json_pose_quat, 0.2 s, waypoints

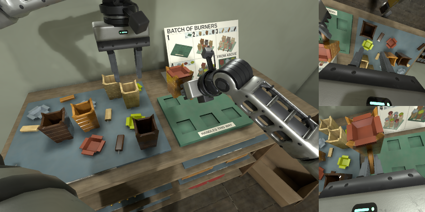R 513 129 1011, 44 54 -72, 77 -64 -1, 13. L 369 254 1128, -8 -3 -100, -73 68 4, 46. Base. Head 26 45. Camera 113 36 1339, 63 32 -71, 45 -90 0
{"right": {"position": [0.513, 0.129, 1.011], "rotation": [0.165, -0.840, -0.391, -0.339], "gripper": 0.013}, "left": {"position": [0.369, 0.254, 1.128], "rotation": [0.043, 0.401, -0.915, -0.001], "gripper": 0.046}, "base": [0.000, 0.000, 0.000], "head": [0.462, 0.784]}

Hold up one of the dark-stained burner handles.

{"right": {"position": [0.532, 0.153, 0.968], "rotation": [0.156, -0.847, -0.367, -0.351], "gripper": 0.000}, "left": {"position": [0.323, 0.296, 1.099], "rotation": [0.065, 0.368, -0.927, -0.001]}}
